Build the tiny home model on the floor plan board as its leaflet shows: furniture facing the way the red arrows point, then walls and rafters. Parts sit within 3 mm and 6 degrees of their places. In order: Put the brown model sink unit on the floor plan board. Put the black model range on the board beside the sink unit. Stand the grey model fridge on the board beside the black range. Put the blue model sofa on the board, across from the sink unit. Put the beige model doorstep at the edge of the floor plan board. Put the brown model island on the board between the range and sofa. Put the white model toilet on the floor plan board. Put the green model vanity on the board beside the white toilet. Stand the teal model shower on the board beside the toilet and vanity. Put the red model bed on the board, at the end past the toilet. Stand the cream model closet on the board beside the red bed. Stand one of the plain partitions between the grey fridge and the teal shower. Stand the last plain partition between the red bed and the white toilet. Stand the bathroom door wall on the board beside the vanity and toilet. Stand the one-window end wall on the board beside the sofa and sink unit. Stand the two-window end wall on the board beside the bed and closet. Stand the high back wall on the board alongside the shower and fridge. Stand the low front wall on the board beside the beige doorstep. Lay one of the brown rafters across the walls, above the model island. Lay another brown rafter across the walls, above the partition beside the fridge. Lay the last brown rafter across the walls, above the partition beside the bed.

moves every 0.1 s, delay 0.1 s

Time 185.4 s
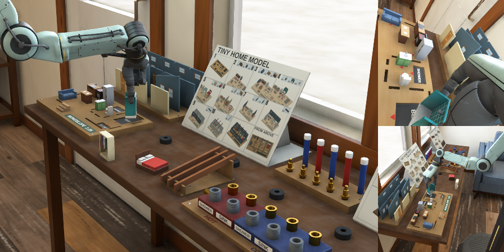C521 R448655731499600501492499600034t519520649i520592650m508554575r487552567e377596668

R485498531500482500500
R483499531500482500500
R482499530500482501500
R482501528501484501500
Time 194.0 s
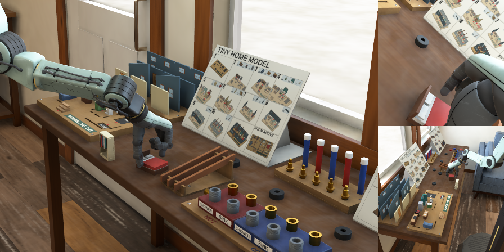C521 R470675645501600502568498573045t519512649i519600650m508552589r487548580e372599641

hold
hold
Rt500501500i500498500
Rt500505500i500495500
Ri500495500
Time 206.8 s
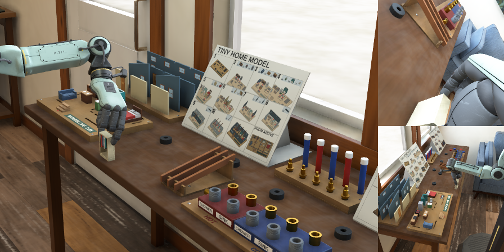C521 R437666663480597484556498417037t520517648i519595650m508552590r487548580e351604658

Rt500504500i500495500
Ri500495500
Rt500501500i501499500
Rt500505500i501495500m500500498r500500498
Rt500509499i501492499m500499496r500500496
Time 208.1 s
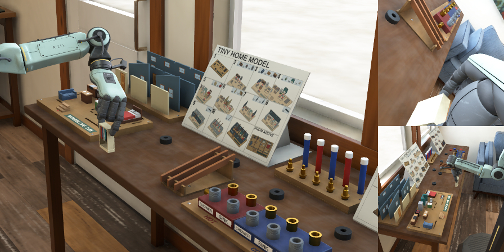C521 R437659663480597484556498417032t520521649i519591650m508552580r487549571e350604658

Rm500501497r500501497
hold
R500500501500497500500
R499499503500494500500m500502499r499501499
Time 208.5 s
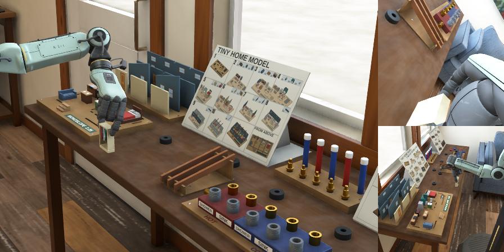C521 R437659663480597484556498417032t520521649i519591650m508553577r487550568e351604658

R498499506500490500500
R498499509500486500500
R497499511500484500500
R497500511500482500500
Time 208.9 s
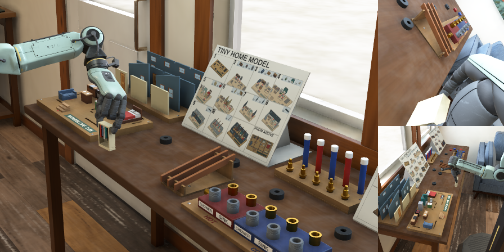C521 R437659666482597481568498426033t520521649i519591650m508554576r486551567e347605657

R497499511500482500500
R496499510500482500500
R497499510501482500500
R497500511501482499500
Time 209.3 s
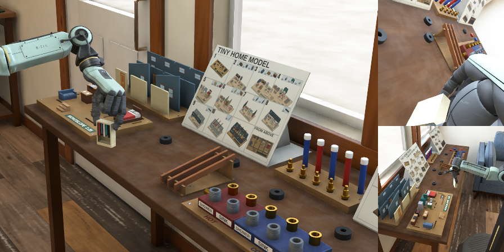C521 R435658670488596476585498448033t520521649i519591650m508554576r486551567e340606653

R497500511500482499500
R497499511500482500500
R497499510501482500500
R496499510501482500500
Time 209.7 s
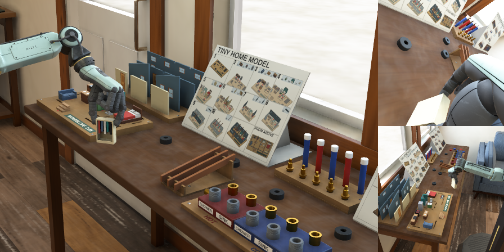C521 R434658676496596474597498477033t520521649i519591650m508554576r486551567e333606649

R496499510501482500500
R497500510501482500500
R497499510500482500500
R497499510500482500500
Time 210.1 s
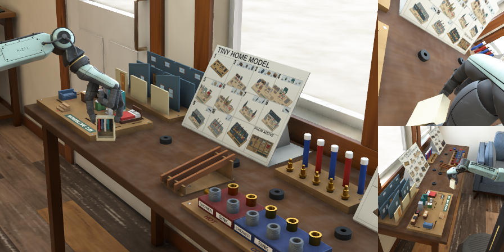C521 R433658680502596474600498502033t520521649i519591650m508554576r486551567e328605646

R497499510501482500500
R497499510501482500500
R497499510501482500500
R497499510501481500500
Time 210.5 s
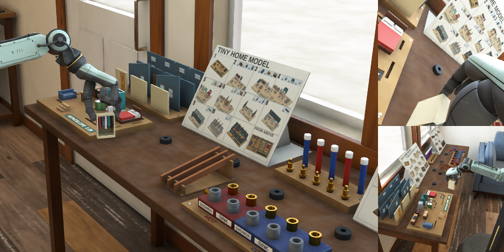C521 R432657685510596476594498533033t520521649i519591650m508554576r486551567e324605644

R497500510500481500500
R497500510500482500500
R497499509501482500500
R497499509501482500500
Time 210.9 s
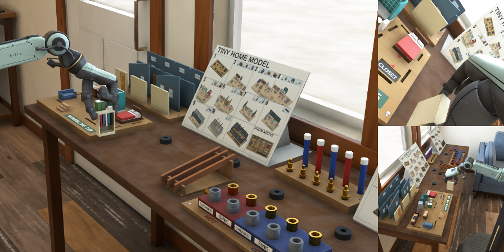C521 R431657690517596480581498559033t520521649i519591650m508554576r486551567e322605644

R497499509500482500500
R497499510500482501500
R497499510501482501500
R498500510501482500500
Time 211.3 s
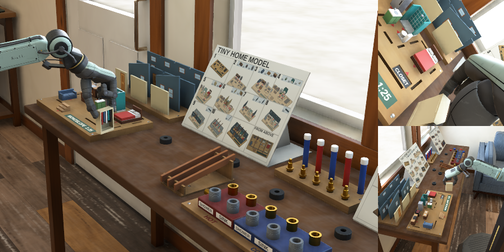C521 R430656695522597485561498579033t520521649i519591650m508554576r486551567e322605646

R498500509500482500500
R497499509500482501500
R498499509500482501500
R498499510500482501500
